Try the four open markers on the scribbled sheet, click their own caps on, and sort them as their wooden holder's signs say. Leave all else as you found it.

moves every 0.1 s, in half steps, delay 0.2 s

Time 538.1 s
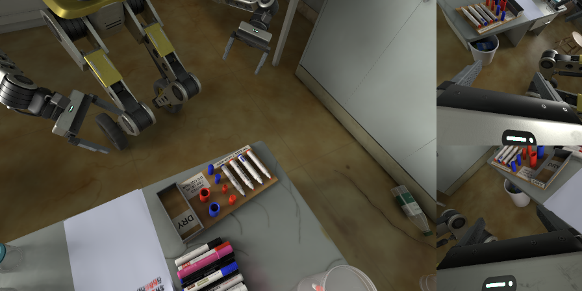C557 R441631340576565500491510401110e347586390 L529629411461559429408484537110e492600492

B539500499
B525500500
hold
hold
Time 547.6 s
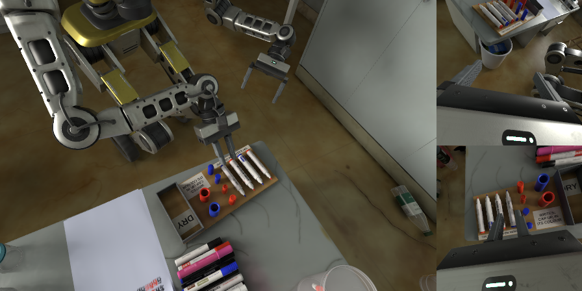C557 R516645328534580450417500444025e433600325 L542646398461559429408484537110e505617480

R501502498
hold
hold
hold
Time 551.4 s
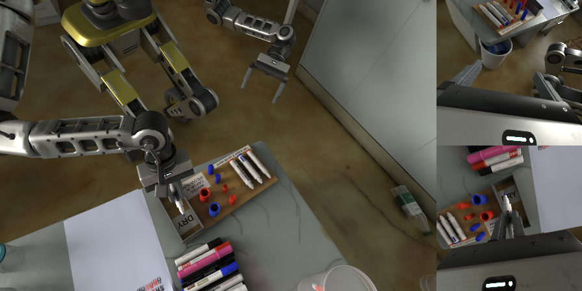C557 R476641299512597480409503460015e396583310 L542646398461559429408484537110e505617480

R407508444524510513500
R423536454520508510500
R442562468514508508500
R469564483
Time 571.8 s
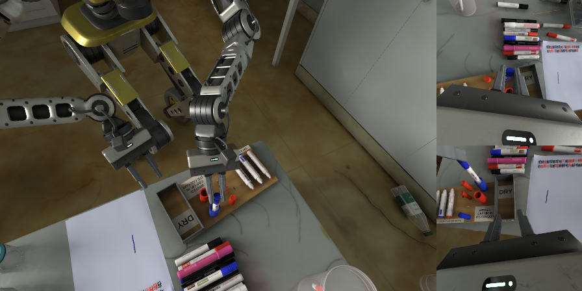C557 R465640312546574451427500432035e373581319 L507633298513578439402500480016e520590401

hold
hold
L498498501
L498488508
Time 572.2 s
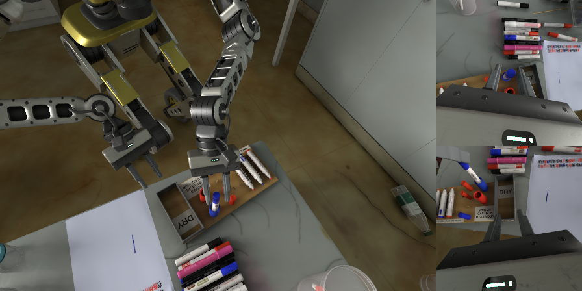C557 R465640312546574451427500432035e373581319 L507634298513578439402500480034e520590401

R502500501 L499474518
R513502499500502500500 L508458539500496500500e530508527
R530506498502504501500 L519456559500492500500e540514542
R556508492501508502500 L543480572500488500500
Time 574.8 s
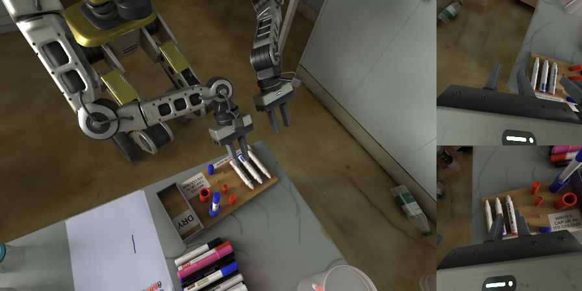C557 R525647331534579449417500444025e438607337 L557640358538577449420500440034e546596458

R514554479502498499500
R513554481
R510544486
R506530491
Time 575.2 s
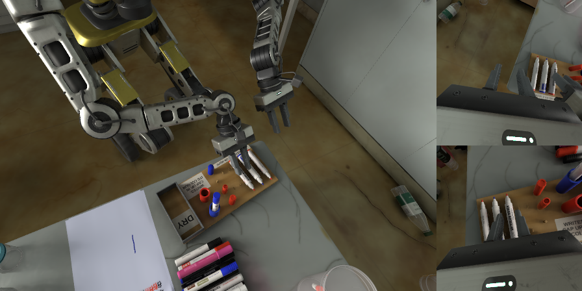C557 R528657327535579450418500443025e439608338 L557641358538577449420500440034e546596458

R503518495
R503508497
hold
hold
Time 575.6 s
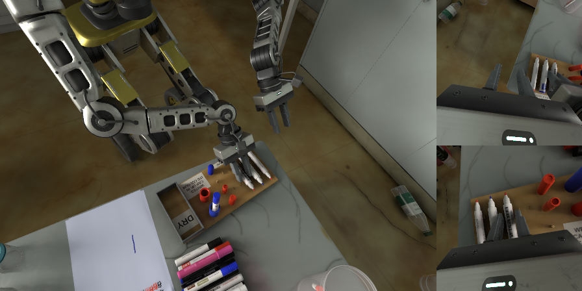C557 R529662326535579450418501443026e439608339 L557640358538577449420500440034e546596458

R500500500500500500475
hold
hold
hold
hold
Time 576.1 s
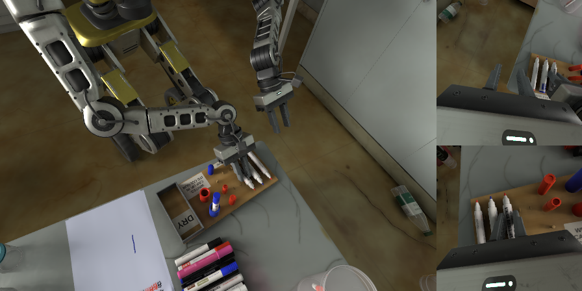C557 R529662326535579450418501443017e440608339 L557641358538577449420500440034e546596458

hold
R495488505
R488472513e489506501
R479446523
R468430527502502501500
R445434510505504503500
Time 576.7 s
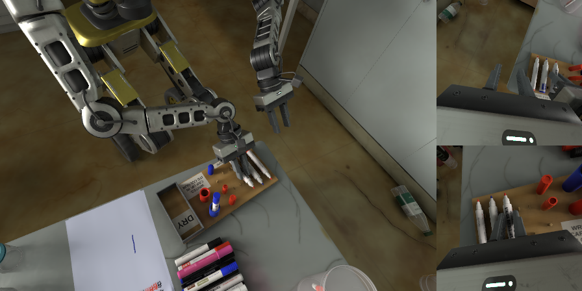C557 R527658328535579450418501443017e437609339 L557640358538577449420500440034e546596458

R422450489511506507500
R408466471514506508500
R407478460516506509500
R407486452516508509500
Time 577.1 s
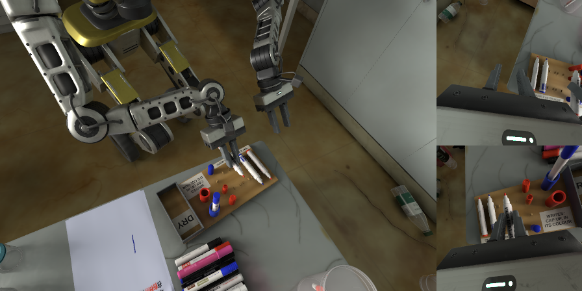C557 R512644328531583454416502446017e426608332 L557641358538577449420500440034e546596458

R406490450518510509500 L499500498
R409492446518508511500 L490502489500502500500
R412494441520508512500 L480502476500506500500
R417498438522510510500e432470477 L461504454500512500500
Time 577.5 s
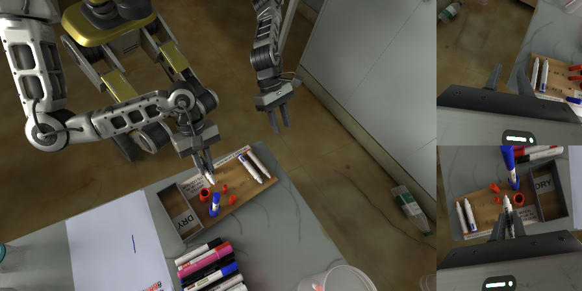C557 R494642319525589463413503451017e409604324 L557641358538577449420500440034e546596457

R420498435522510510500e437468481 L447506436500518500500
R421500433522510512500e443464481 L435508425500520500500
R421500431522510512500e449462480 L433508420498522499500
R421502431522510512500e455464484 L433508420498522499500
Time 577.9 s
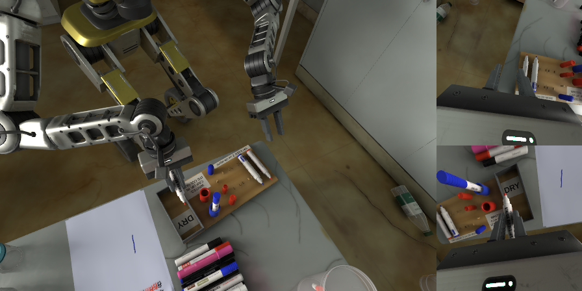C557 R477641306515596476410504457017e396597320 L548642347533577445414500448034e543598446

R423502434522510512500 L434508422498522499500
R423504434522510510500 L432508422500522500500
R426512437520510510500 L432506422500522500500
R441540449516508509500 L433506424498522499500e462498434
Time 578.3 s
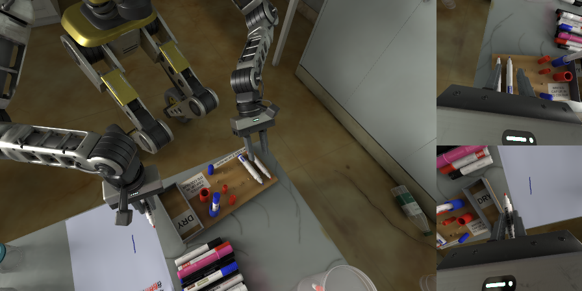C557 R460642291506599491407502464017e387589317 L533644330524576440407500463034e537600431

R460562464511506507500 L438506430498520499500e460498440
R478562482 L454506448500514500500
R493544494502500501500 L470502467500510500500
R500522500 L488502484
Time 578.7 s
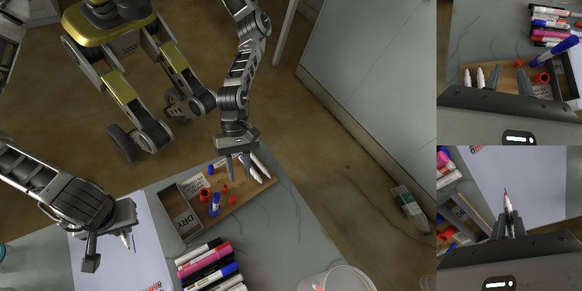C557 R449651282500600502405501470017e387589317 L520645314515576437403500477034e530599418

hold
L500500500
hold
hold
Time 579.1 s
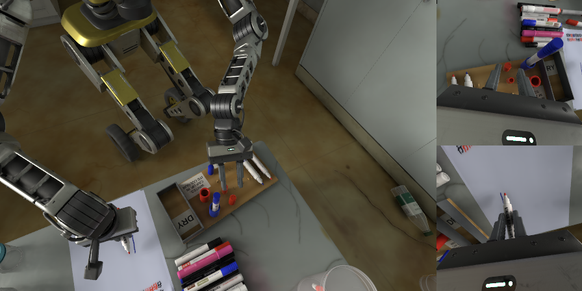C557 R449655281500600503405501469017e387590317 L517645311513576436402500480034e529598416

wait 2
R498510501499502502500 L502514494
R496520501 L504530486498500499500
R498522501 L506548479
R500514500 L507554473
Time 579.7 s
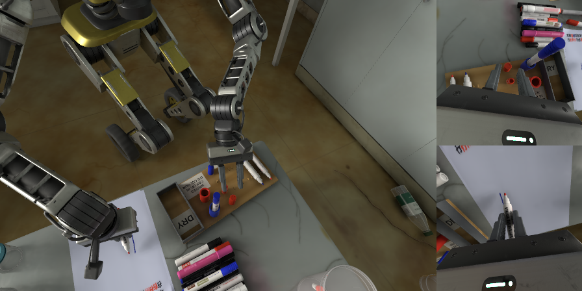C557 R448657282500600502405500470017e388591318 L518648310513576436402500480034e527599415

R500506500498500501500 L506544477
R499504502 L504528485500500500466
R498504506500500500500 L502512492
R497502512 L501504496
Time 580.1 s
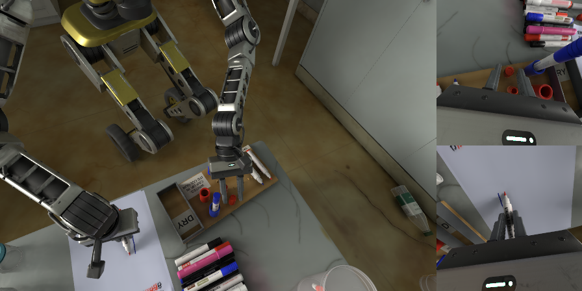C557 R448658282499600501405499470017e388591318 L519658305513575436402500480032e522598410

R496502515
R494502515 L500500500
R494502513
R494502513
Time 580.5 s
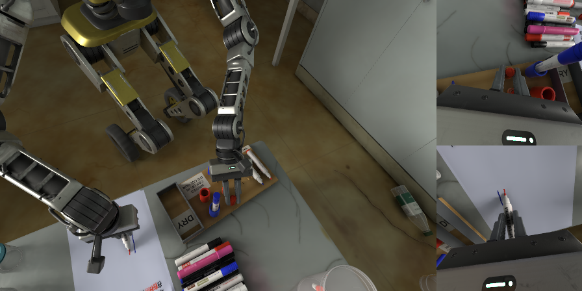C557 R447658284500600501405500470017e386591319 L519658305513575436402500480018e521598410

R496502514
R496502515 L500498500
R496502515 L500488500
R496502514 L500476500
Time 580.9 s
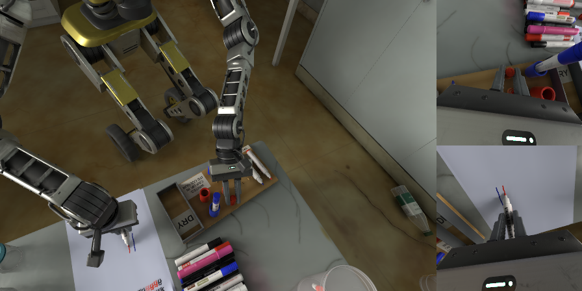C557 R447658287499600501405500470017e384591319 L519658305513575436402500480018e522598410

R496502514 L500462500
R496502514 L500454500
R494502513 L500456500
R494502513 L500466500
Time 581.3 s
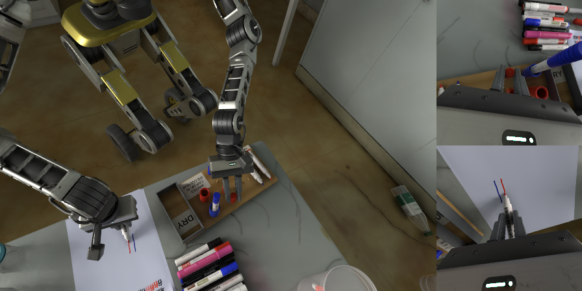C557 R446658289499600501405500470017e382590320 L519651305513575436402500480018e525597410

L502484501
hold
L500500500
hold
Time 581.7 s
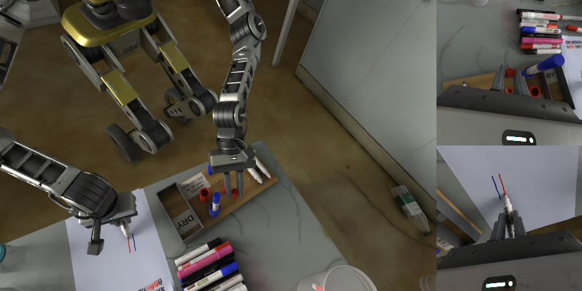C557 R445658291499600501405500470017e381590320 L519646305513575436402500480018e526596411

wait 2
R501486502497496495500 L500494506504498507500
R502472507493490488500 L501488513510494517500
R506458510489486480500 L500482516514492525500
R510452515485482477500 L498480522517492529500
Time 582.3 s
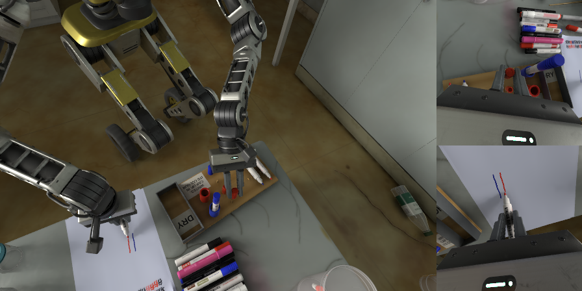C557 R445655292505600498406504466017e378588320 L519644307509579439403493477018e528595411

R522454525484480475500 L500478525517492529500
R532464535484480475500e466474510 L500478525519492530500
R540474542484480475500e476488512 L498476522519492530500
R546480545484478473500e482496514 L498476524519490530500
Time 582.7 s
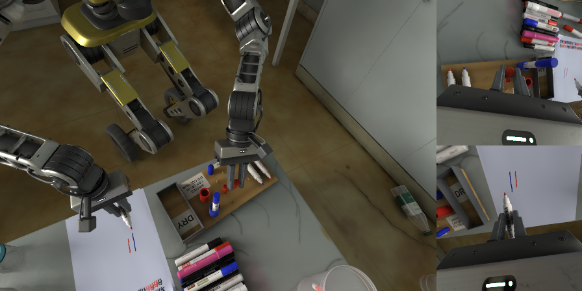C557 R450647297521597489413514453017e369580321 L519640311496586449407478470018e530592411

R547484548484478473500 L500476525519490530500
R547484550484480473500 L500476525519490530500
R549484550484480475500 L500476523517492529500
R549484550484480475500 L498476522516492531500
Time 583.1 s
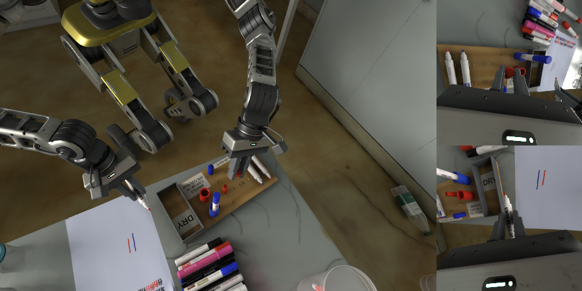C557 R459643307542589483425523439017e366580324 L519635317479589460416463460018e532590411

R549484550484480473500 L498474524518492532500
R548484552484480473500 L498472524519492530500
R548482552484478475500 L498472522519492530500
R548480552484478475500e502538532 L498474522519490530500
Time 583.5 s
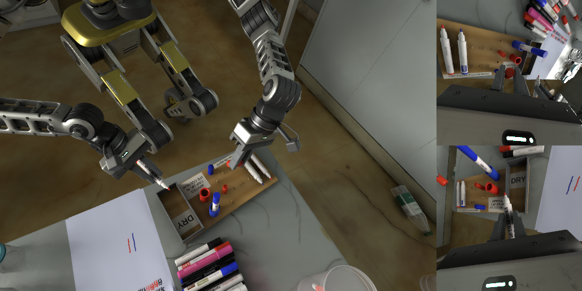C557 R470639318560577481440528425017e365585328 L518629322461587470429451450018e534588410

R546482554484480475500 L498474522517490529500
R546482554483480473500 L498472522517492529500
R546482554483480473500 L493474525519492530500
R546480552484480475500 L485478525517492527500
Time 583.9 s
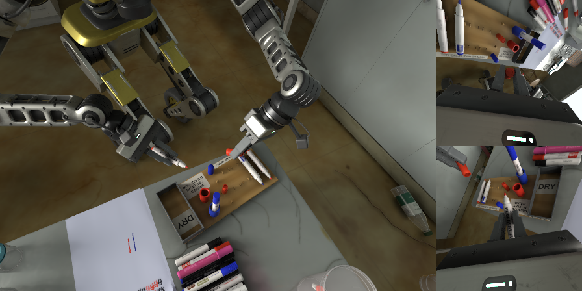C557 R480635329576562482458528414017e366593335 L518624326444580477445444438018e534586409

R554476546486480475500 L477490523512494518500
R559472536487482478500 L473500516506498508500
R551476520491488487500 L481506509501500502500
R536482504
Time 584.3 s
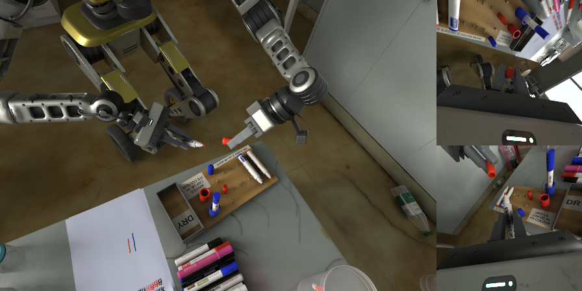C557 R491630339588546488475524406017e371601340 L513621331435573482455443431018e534588411

R519492497501498498500
hold
hold
hold
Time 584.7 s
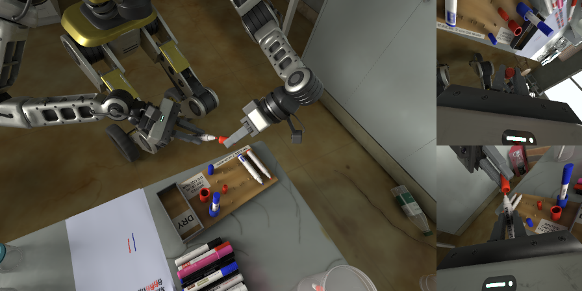C557 R496628339590543490478523405017e375603338 L513621331435573482455443431018e534589412

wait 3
R505496495e506506502
R512494493e513508497
R517492490
R517492492499500502500
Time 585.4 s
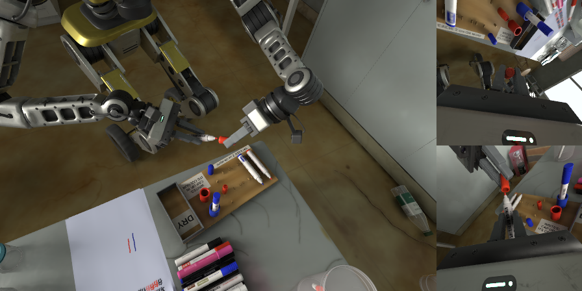C557 R497628339590543490478523405017e376603338 L513621331435573482455443431018e534589412

R514492493
R512494495
R509498496502500501500
R509502498503500505500
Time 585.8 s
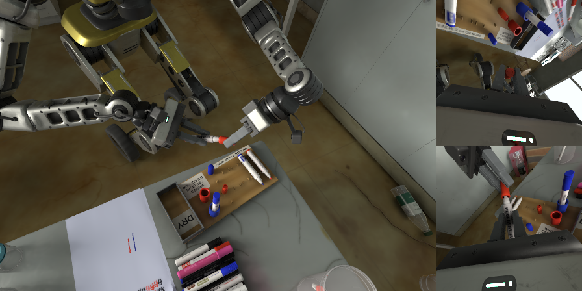C557 R500626337589544490478523405017e379604335 L513621331435573482455443431018e534589412

R507496498505502514500
R503492497507502520500
R501494498506500516500 L498498499
hold
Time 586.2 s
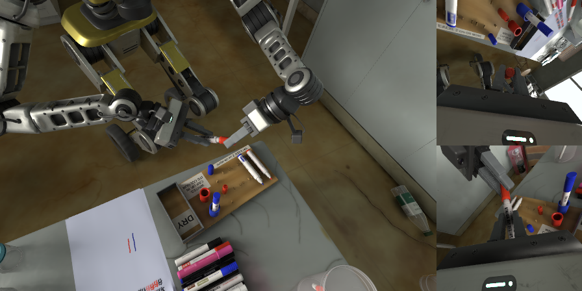C557 R502625337585552491475524406017e384603332 L513621331435573481455443431018e534589412

hold
hold
hold
R514494495
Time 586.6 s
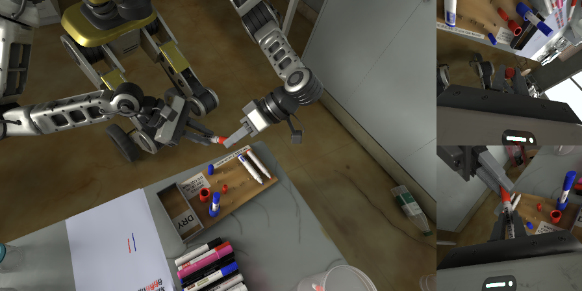C557 R501625336584554492475524406017e385603330 L513621331435573481455443431018e534589412

R527490491
R534488488501500502500
R535484485
R531486486
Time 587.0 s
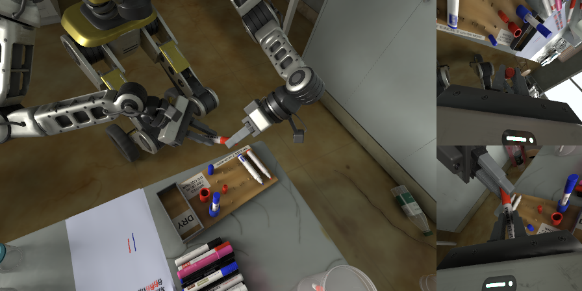C557 R505624336583556492475525406017e389603328 L515621331436574480455443431018e535588412

R522488489
R508494494
R494498498
R485504502
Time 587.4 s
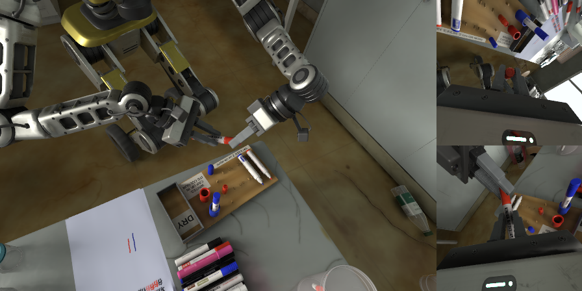C557 R506623335582557493475525406017e390603327 L515620331436574480455443431018e535588412

R480506505e477500515
R486504505e484502512
Re492502506
hold
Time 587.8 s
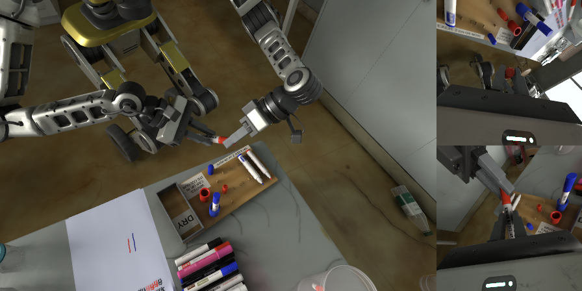C557 R502624336583555492474524407017e386603329 L512621331435574482455443432018e534589412

hold
R500498500
R502498499500500500517
hold
hold
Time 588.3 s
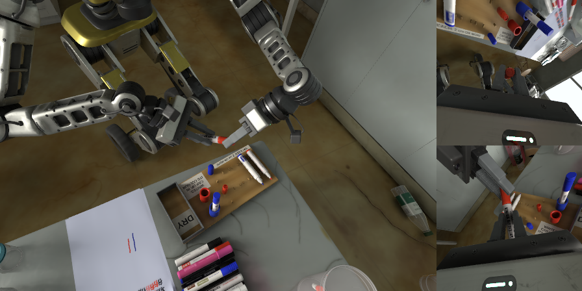C557 R502624336583556492474524407033e386603329 L512621331435574481455443431018e534589412

hold
hold
R489492501
R475486501
R452486493499506504500 L495500495494502492500
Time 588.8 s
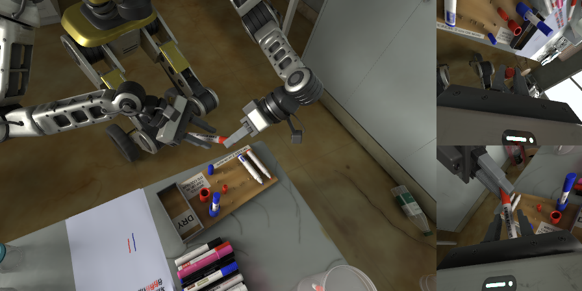C557 R502624336583556492474524407034e386602329 L513621331435573482455443431018e534589412

R434492482498512508500 L491500487488506482500
R432510469496520514500 L489498480484508473500
R439530457495526517500e462488519 L488498476482510468500
R445540452495530517500e473498524 L486498475480510468500
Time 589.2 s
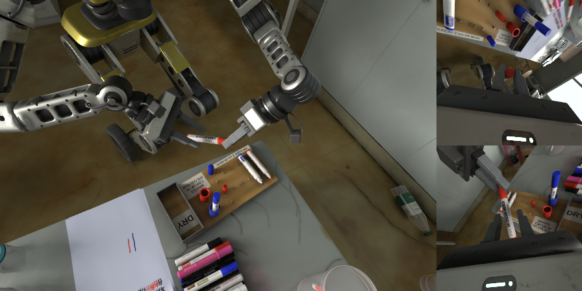C557 R490622333579560484465521409034e376596329 L511621329443579478446444437018e534589411

R445542452493530517500e476498518 L486496475480510468500
R443542451493528519500e482498514 L488496476482508468500
R442542453495528519500 L486496475482508468500
R444540454495530517500 L486494475480510468500
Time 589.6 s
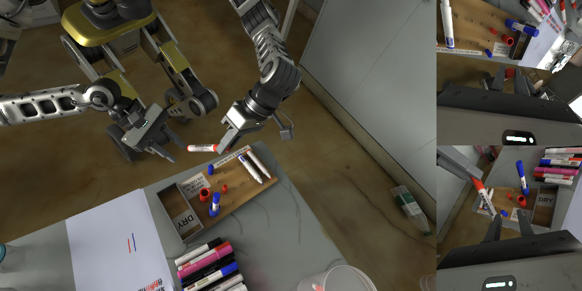C557 R479630324567567468447513416034e370595333 L509621324459586471431450448018e534588410

R445540456495528517500 L486494475480510468500
R458530464496522514500 L488494476480510468500
R471520476497516510500 L486494475480510468500
R485510488498508506500 L486494475482510468500
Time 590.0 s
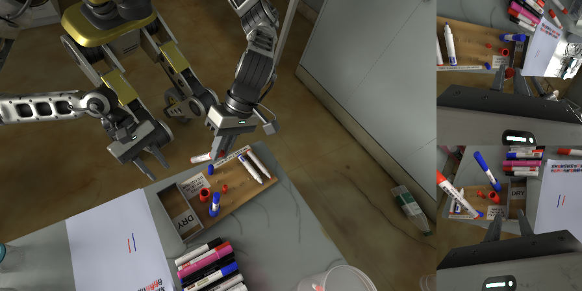C557 R467638314550573454430503428034e368595335 L506620319477589460417461460018e533587409

L486492475482510468500
L486492474480510468500
L486492475480508468500
L484492475480508468500
